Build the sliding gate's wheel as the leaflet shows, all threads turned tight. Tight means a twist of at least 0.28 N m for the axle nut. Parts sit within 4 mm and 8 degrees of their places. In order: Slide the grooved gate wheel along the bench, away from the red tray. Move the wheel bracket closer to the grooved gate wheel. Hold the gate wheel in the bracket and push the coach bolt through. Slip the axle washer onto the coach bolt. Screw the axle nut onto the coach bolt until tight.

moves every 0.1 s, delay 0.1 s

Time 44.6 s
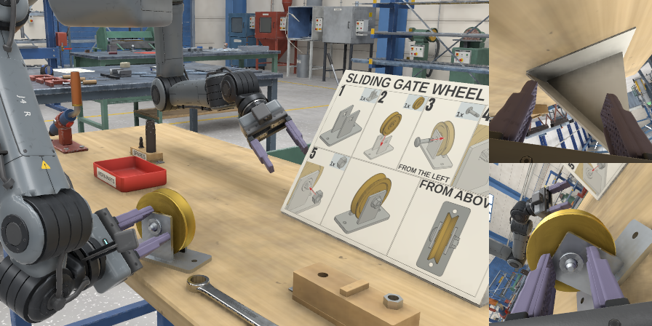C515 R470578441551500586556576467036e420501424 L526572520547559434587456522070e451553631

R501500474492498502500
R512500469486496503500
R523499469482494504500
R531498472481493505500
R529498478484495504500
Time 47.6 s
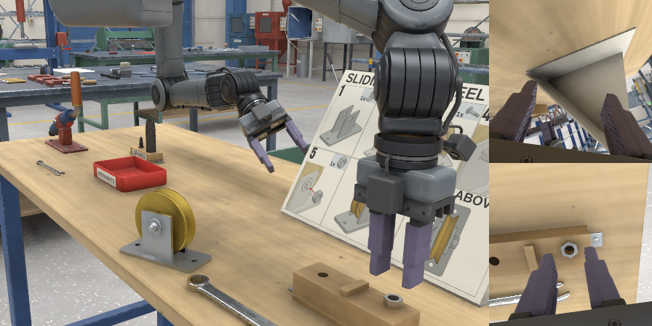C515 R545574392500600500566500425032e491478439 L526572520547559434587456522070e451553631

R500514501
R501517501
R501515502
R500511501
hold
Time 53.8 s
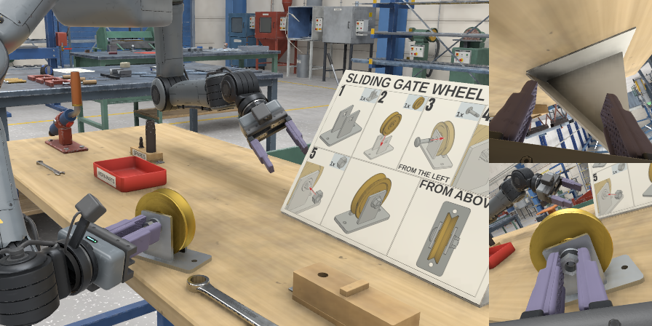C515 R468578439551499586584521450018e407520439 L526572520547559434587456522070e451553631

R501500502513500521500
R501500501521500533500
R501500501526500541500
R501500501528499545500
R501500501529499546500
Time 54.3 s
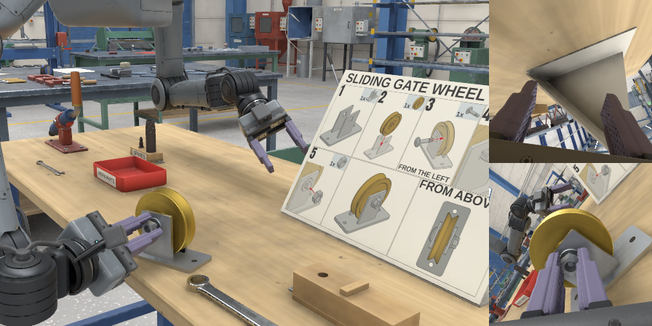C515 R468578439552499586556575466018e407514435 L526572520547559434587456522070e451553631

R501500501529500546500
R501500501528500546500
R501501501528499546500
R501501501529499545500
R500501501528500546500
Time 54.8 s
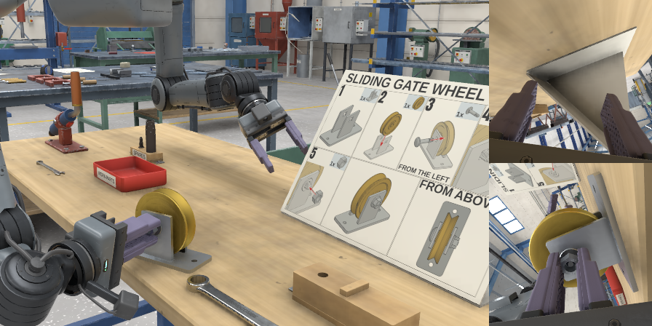C515 R469578439551499586472594518018e407505429 L526572520547559434587456522070e451553631

R500500501528500546500
R500501501528500545500
R500500501528499545500
R500500501529499546500
R500500501529499546500
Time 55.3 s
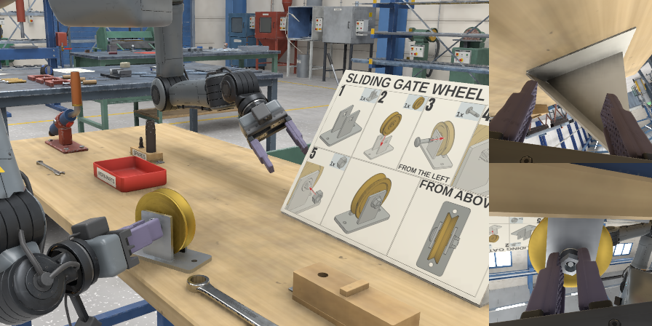C515 R468578439552499586416520551018e409501426 L526572520547559434587456522070e451553631

R500500501528499546500
R500500501528500546500
R500500501529500545500
R500500501529500545500
R500500501528499545500
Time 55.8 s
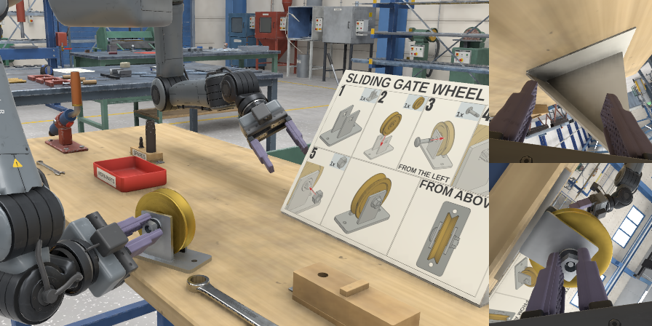C515 R468578440552499586443425534018e413500425 L526572520547559434587455522070e451553631

R500500501529499546500
R500500501529500546500
R500499501528500546500
R500499500528500545500
R500500500529500545500
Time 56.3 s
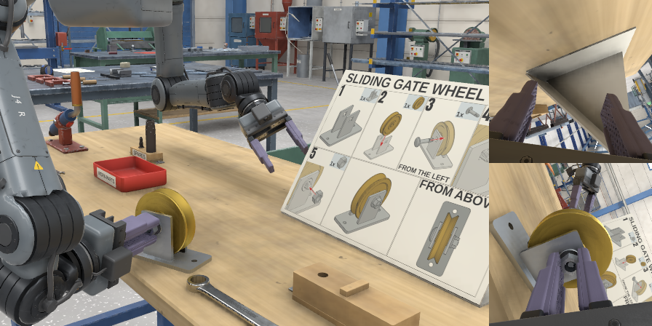C515 R468578440552500586527405484018e420501424 L526572520547559434587455522070e451553631

R500500499529499545500
R500500499529499546500
R499500499525500540500
R499500499514500523500e500500500
hold
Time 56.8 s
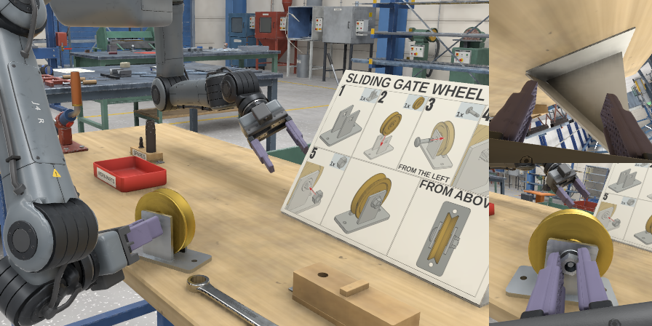C515 R468578440552499586581469451018e425502423 L526572520547559434587455522070e451553631

R499500499500500501500
hold
hold
R499500499499500500510
hold
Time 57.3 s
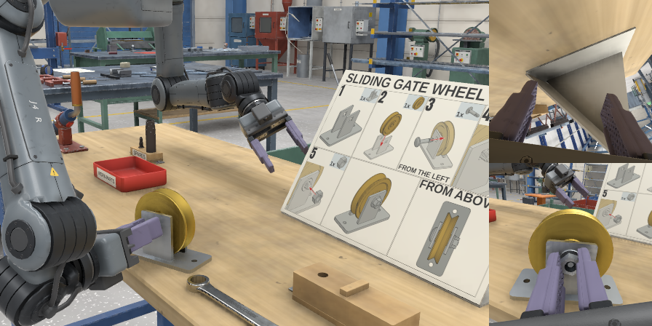C515 R468578440551499586582473450018e425502423 L526572520547559434587455522070e451553631

hold
hold
hold
hold
R500500500497500495500
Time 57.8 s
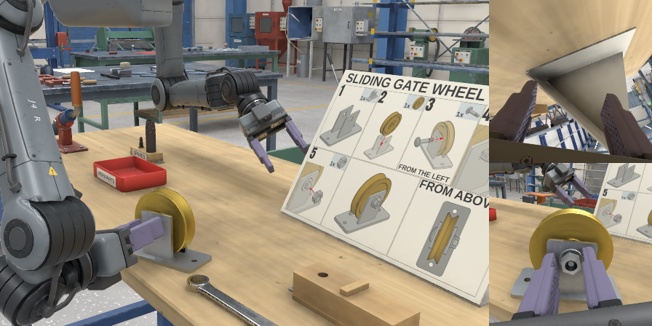C515 R468578439551500586582472451028e425502423 L526572520547559434587456522070e451553631

R500500500492500486500
R500500500484500474500
R500500501477500463500
R500500500473500458500
R501501500472500456500
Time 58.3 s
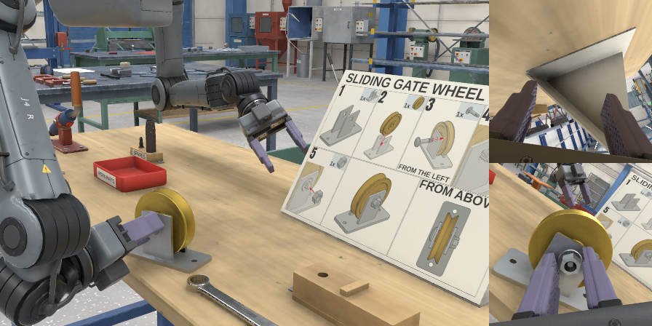C515 R468578440551500586558427465028e422501423 L526572520547559434587456522070e451553631

R501501500473500456500
R500501500473500456500
R500500500472501456500
R500500500472501456500
R500500500472500456500
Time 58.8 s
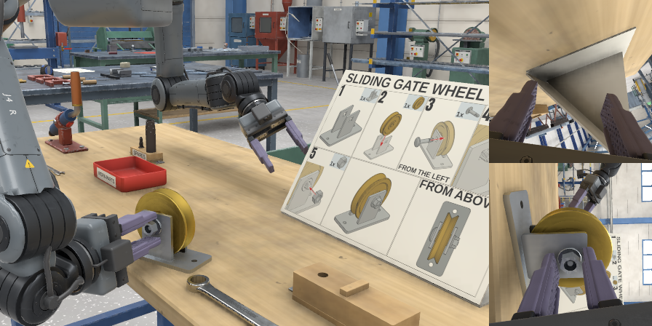C515 R468578440552500586478403513028e417500424 L526572520547559434587456522070e451553631

R500500500472500456500
R500500500472500456500
R500500500473500456500
R500500500473501456500
R500500500472501456500
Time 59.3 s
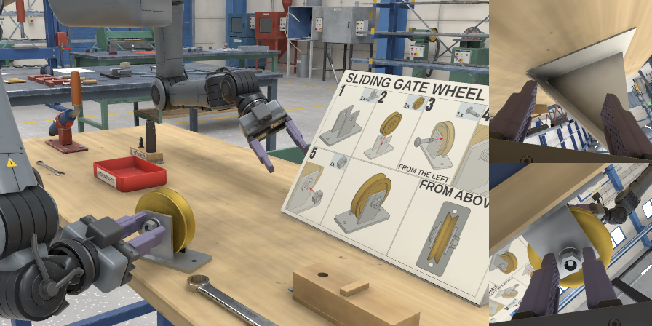C515 R468578440551499586418470549028e412499425 L526572520547559434587456522070e451553631

R499500500472500456500
R500500500473500456500
R500501500473501456500
R500500500473501456500
R500500500473500457500
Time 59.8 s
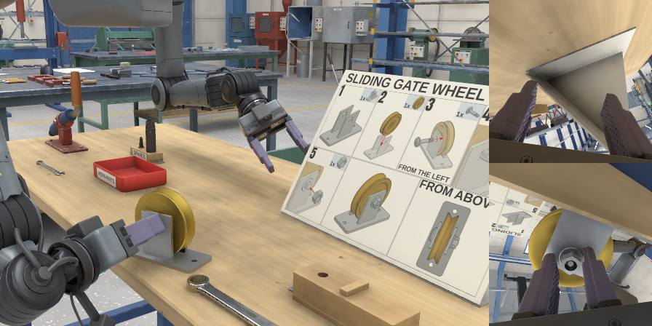C515 R468578440552499586435565540028e408501427 L526572520547559434587456522070e451553631

R501500500472500456500
R500500500472501456500
R500500500473501456500e498517509
R500500500473500456500
R500500501473500456500
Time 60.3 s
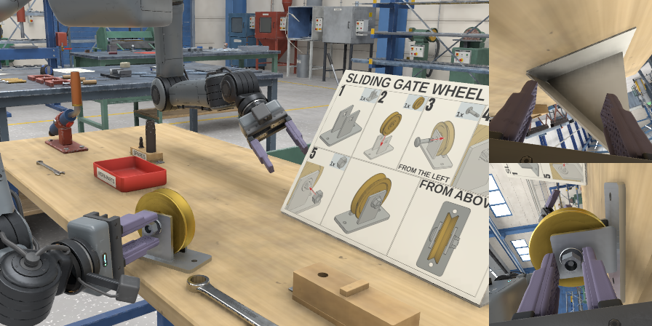C515 R468578439552500586512599493028e407507430 L526573520547559434587456522070e451553631

R500500500476500461472
R500500500481500470500
R501500500489500482500
R500500500496500493500
hold
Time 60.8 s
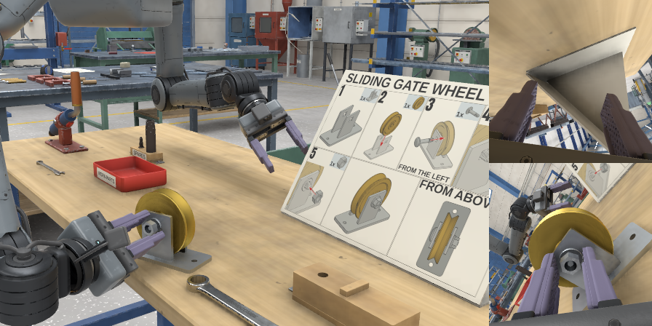C515 R468578440551500586562570463028e407515435 L526572520547559434587455522070e451553631

R500500500500500500500
hold
hold
hold
hold
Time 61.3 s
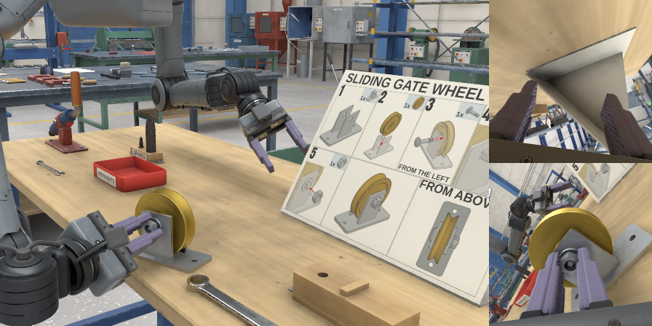C515 R468578440551500586562569463019e407515435 L526572520547559434587456522070e451553631

hold
R500500500506500509500
R500500500513500520500
R500500500519500531500
R500500500525500539500
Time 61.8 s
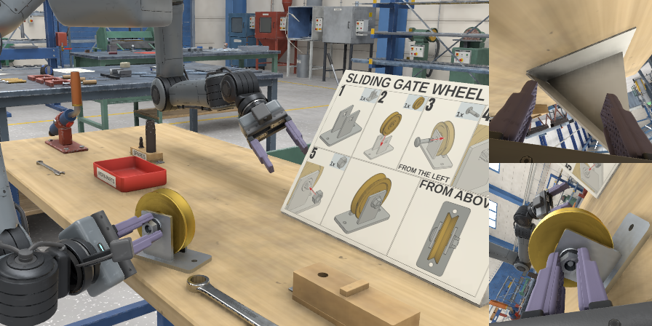C515 R468578440551500586545585473018e407513434 L526572520547559434587456522070e451553631

R500500500527500543500
R500500500527500544500
R500500500527500544500
R500500500527500543500
R500500500527500543500
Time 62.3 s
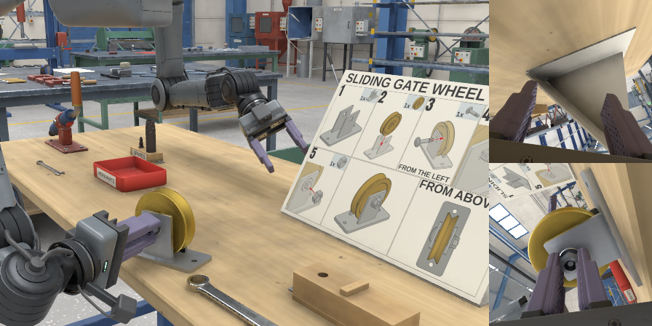C515 R468578440552499586465591522018e407505429 L526572520547559434587456522070e451553631

R500500500527500544500
R500500500527500544500
R500500500527499543500
R500500500527499543500
R500500500526499544500
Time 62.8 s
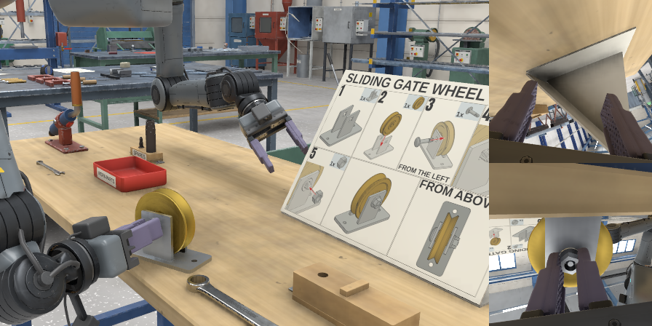C515 R468578440552499586415515551018e409501426 L526572520547559434587455522070e451553631

R500500500526499544500
R500500500527500543500
R500500500527500543500
R500500500527500544500
R500500500527500544500
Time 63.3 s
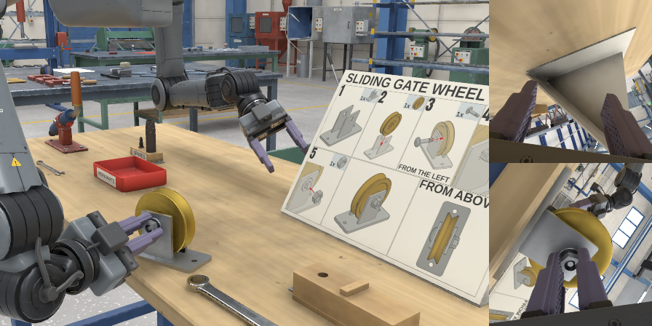C515 R468578440552500586442426534018e413500425 L526572520547559434587455522070e451553631

R500500500527499543500
R500500500527499543500
R500500500527500544500
R500500500527500544500
R500500500526500542510
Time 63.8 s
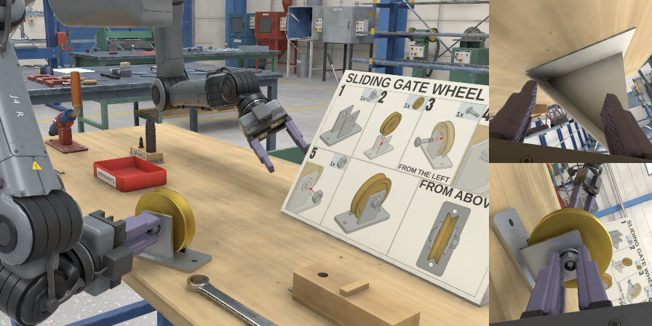C515 R468578440552500586522403486018e419501424 L526572520547559434587455522070e451553631

R500500500521500534500
R500500500515500524500
R500500500508500513500
hold
hold
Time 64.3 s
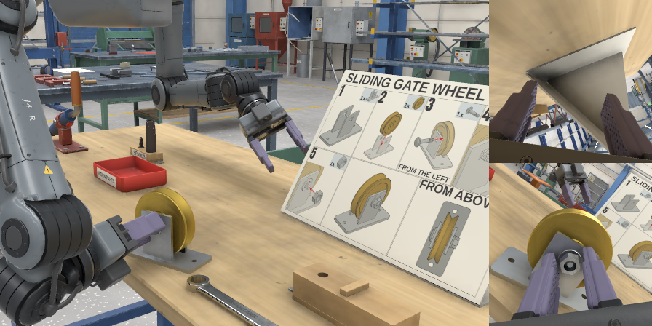C515 R469578440552500585563432462028e423502424 L526572520547559434587455522070e451553631

hold
hold
R500500500494500490500
R500500500487500479500
R500500500480500469500
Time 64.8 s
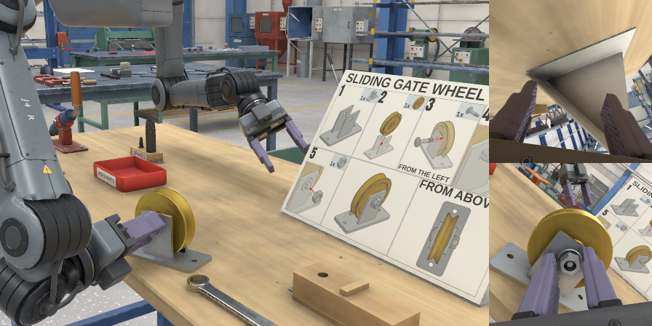C515 R469578440552500586555423467028e422502424 L526572520547559434587456522070e451553631

R500500500475500460500
R500500500473500456500
R500501500472500456500
R500500500472500456500
R500500500472500456500
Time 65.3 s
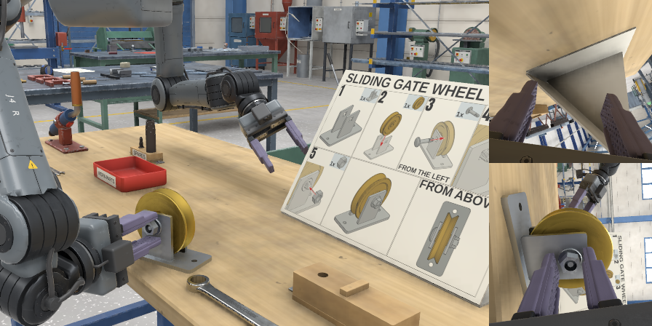C515 R469578440551499586480403511028e418501424 L526572520547559434587456522070e451553631

R500500500472501456500
R500500500473501456500
R500500499472500456500
R500500500472500456500
R500500500473501456500
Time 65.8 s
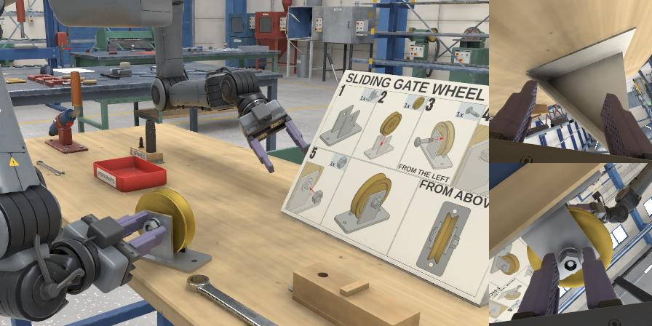C515 R469578440551500586419467548028e412499425 L526572520547559434587456522070e451553631

R500500500473501456500
R500501500472500457500
R500500500472500457500
R500500500473500456500
R500500500473501456500e495512507
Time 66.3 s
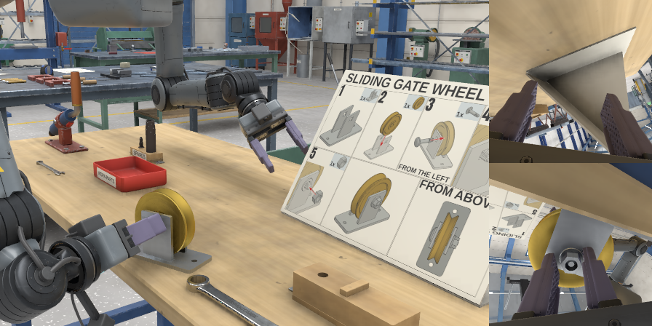C515 R469578440551500586432562540028e408500426 L526572520547559434587456522070e451553631

R500500500473501456500
R499500500472500456500
R500500500472500456500
R501500500473500456500
R501500501473500456500
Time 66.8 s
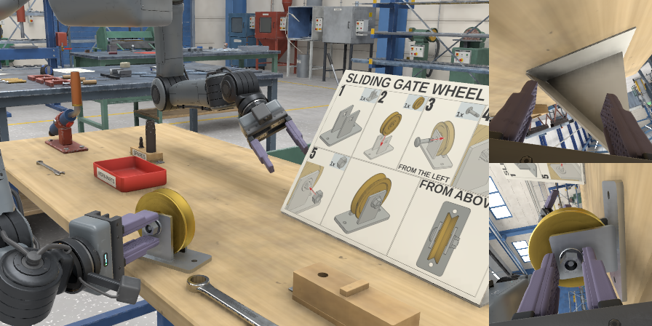C515 R468578440551500586509599494028e407506430 L526572520547559434587456522070e451553631

R500500500473500456500
R499500500473500456500
R500500500474500457472e500517511
R500501500479500465500e500509506
R501500500485500475500
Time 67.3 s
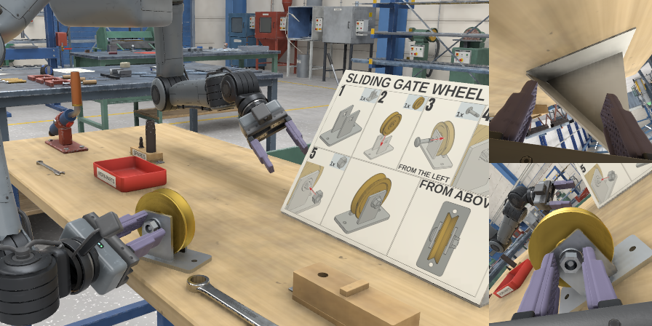C515 R468578440551500586576547455028e407516436 L526573520547559434587456522070e451553631

R500499500492500487500e500501501
hold
hold
hold
hold
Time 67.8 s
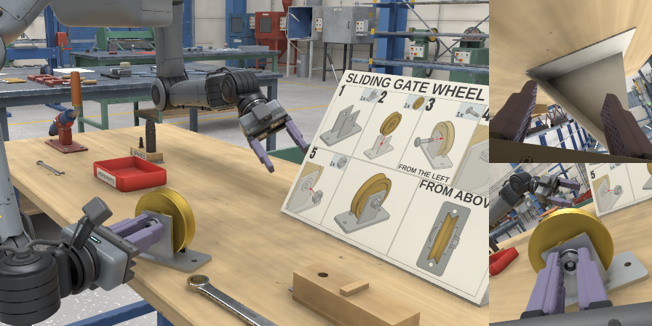C515 R469578440551500586582529451018e407517436 L526572520547559434587455522070e451553631

hold
hold
hold
hold
hold
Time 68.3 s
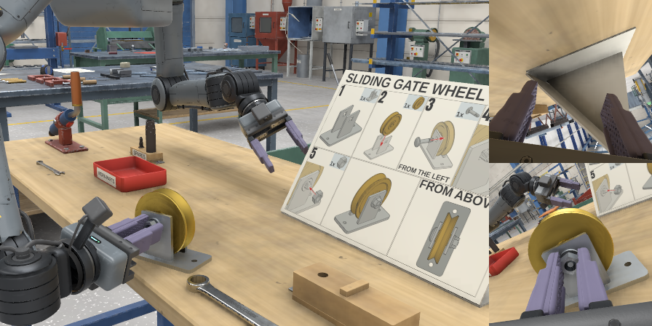C515 R469578440551500586582529451018e407517436 L526572520547559434587455522070e451553631

R499500499506500509500
R499500499513500520500
R499500499520500532500
R500500499525500541500
R499500499527500544500
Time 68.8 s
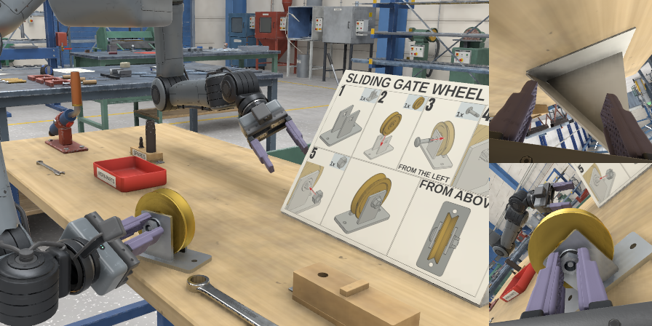C515 R469578440552499586564567462018e407513434 L526572520547559434587455522070e451553631

R499500499528500545500
R499500499528499545500
R499500499528499545500
R499500499528500545500
R499500499528500546500
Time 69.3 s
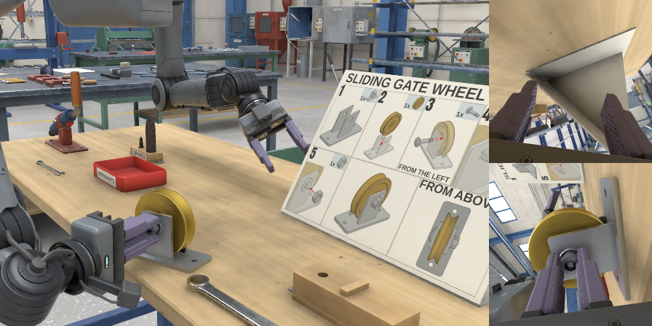C515 R469578440552499586487599509018e407505429 L526572520547559434587455522070e451553631

R499500499528499545500
R499500499528499545500
R499500499527499545500
R499500499527499545500
R499500499528499546500
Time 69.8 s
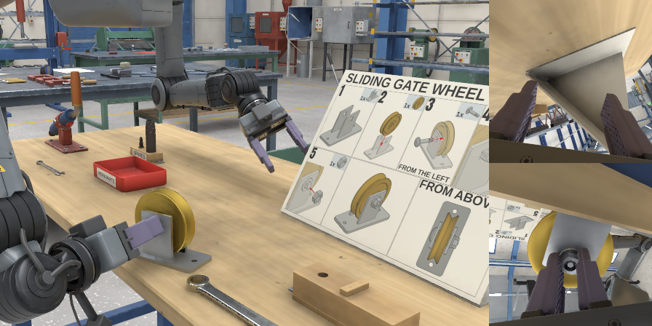C515 R469578440552499586422540548018e409500426 L526572520547559434587455522070e451553631

R499500499528500546500
R499500499528500545500
R499500499528499545500
R500500499528499545500
R499500499528500545500
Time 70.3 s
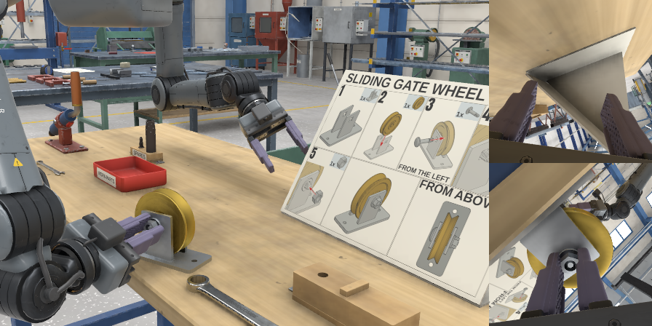C515 R469578440551499586429443542018e413500425 L526572520547559434587455522070e451553631

R499500499528500545500
R499500499528499544500
R500500499527499544500
R500500499527500544500
R499500499527500545500
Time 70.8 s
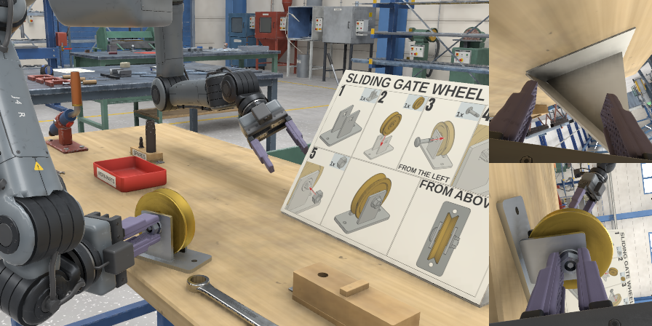C515 R469578440551499586504400497018e419501424 L526572520547559434587455522070e451553631

R499500499527500543510
R499500499522500535500
R500500499515499525500
R500500499508499513500
hold
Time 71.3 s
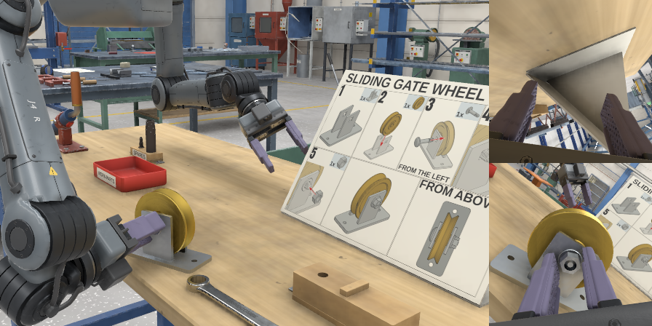C515 R469578440551500586562431463028e424502423 L526572520547559434587455522070e451553631

hold
hold
hold
R500500500494500491500
R500500500487501480500
R500500500480501468500
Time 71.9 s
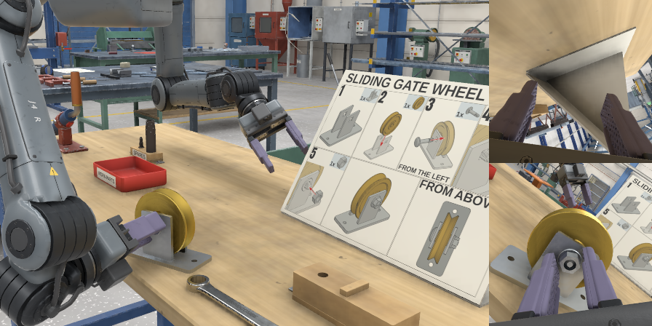C515 R469578440551500586559427465028e424502423 L526572520547559434587455522070e451553631

R499500500475500460500
R500500500473500457500
R500500500472500456500
R500500500472500456500
R500499500472500456500
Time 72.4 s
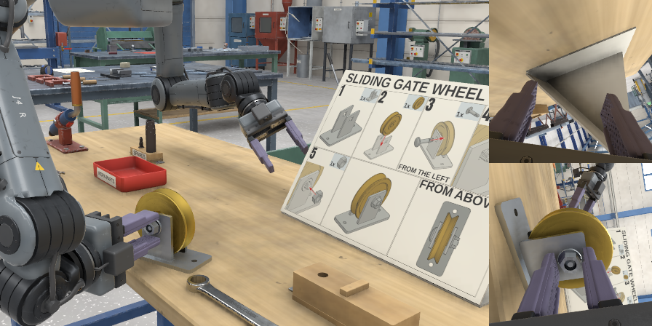C515 R469578440551500586489401506028e419501424 L526572520547559434587456522070e451553631

R500500500472500456500
R500500500472501456500
R500500500472501456500
R500501500472500456500
R500500499473500456500
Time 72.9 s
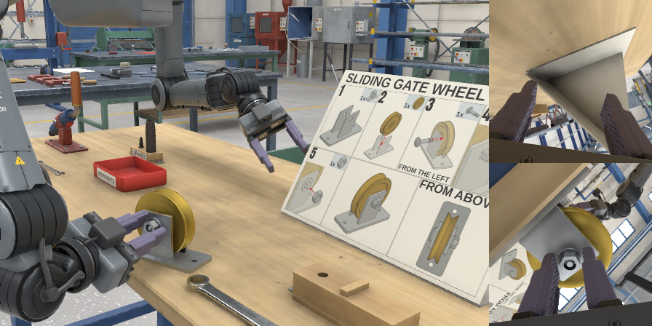C515 R469578440552500586423457547028e413499424 L526572520547559434587456522070e451553631

R500500500473500456500
R500500500472500456500
R500500500472501456500
R500500500473501456500
R500501500473500456500
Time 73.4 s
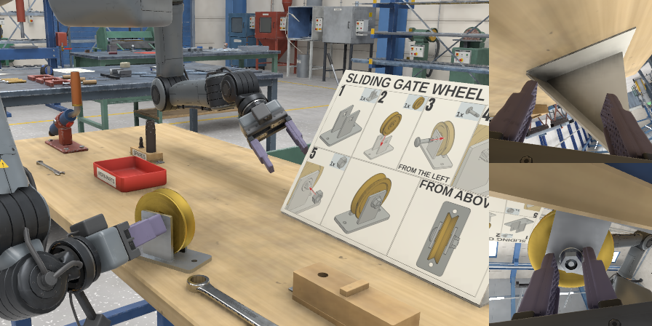C515 R469578440551500586428554543028e409499426 L526572520547559434587456522070e451553631

R500500500472500456500
R500500500473500456500
R500500500473500456500
R500500500473501456500
R500500500473501456500
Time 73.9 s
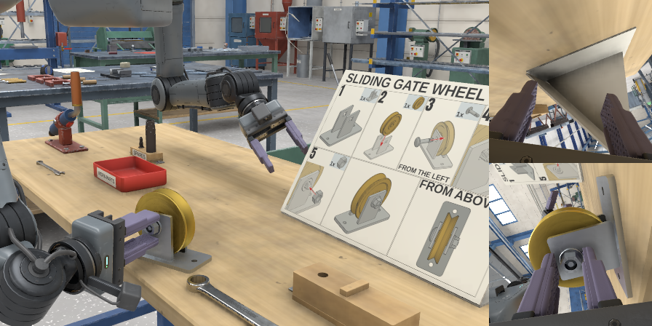C515 R469578440551500586500600500028e407503428 L526572520547559434587456522070e451553631

R500500500473500456500
R500500500472500456500e500520511
R500500500473501458472
R500500501479500465500
R501500501485500475500
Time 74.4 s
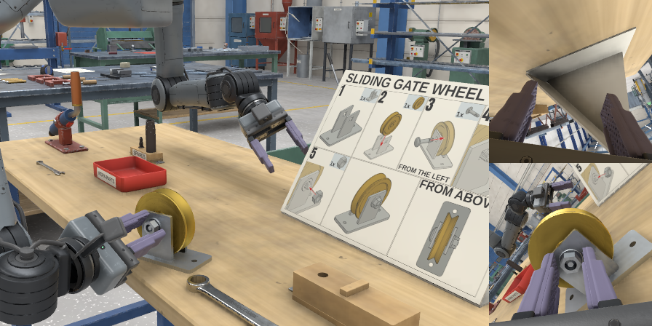C515 R468578440552500586572554456028e406512433 L526573520547559434587456522070e451553631

R501500500492500487500
hold
hold
hold
hold
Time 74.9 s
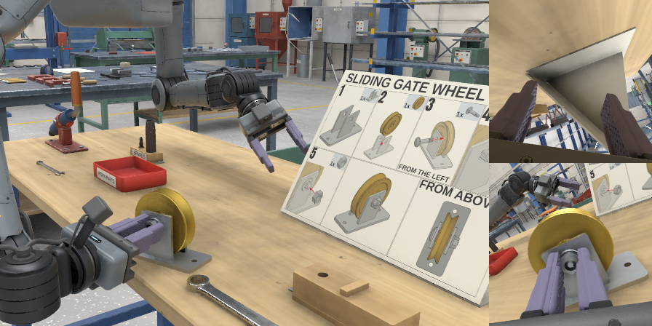C515 R469578440552500586582529451018e407516436 L526572520547559434587455522070e451553631

R500500500506500509500
R500500500513500520500
R500500500520500532500
R500500500526500540500
R500500500528500544500
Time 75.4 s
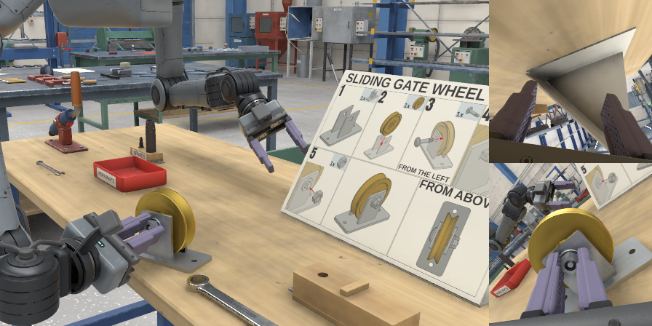C515 R469578440552500586569559459018e407512433 L526572520547559434587456522070e451553631

R500500500527500544500
R500500500527500544500
R500500500528500544500
R500500500528500544500
R500500500527499544500
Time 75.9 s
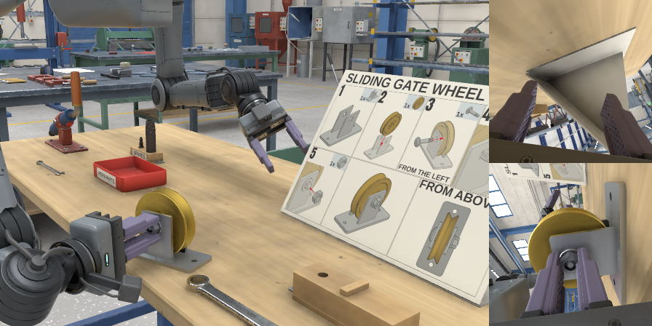C515 R469578440552499586494600504018e407504429 L526572520547559434587456522070e451553631

R500500500527499544500
R500500500527500544500
R500500500527500544500
R500500500527499544500
R500500500527499544500
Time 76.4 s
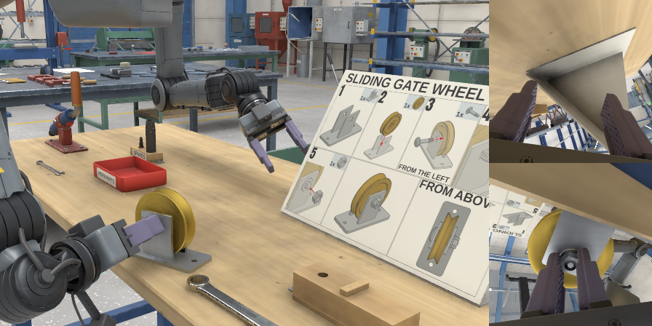C515 R469578440552499585425547546018e408500426 L526572520547559434587456522070e451553631

R500500500527499544500
R499500500527500544500
R499499500527500544500
R500500500528499544500
R500500500528499544500
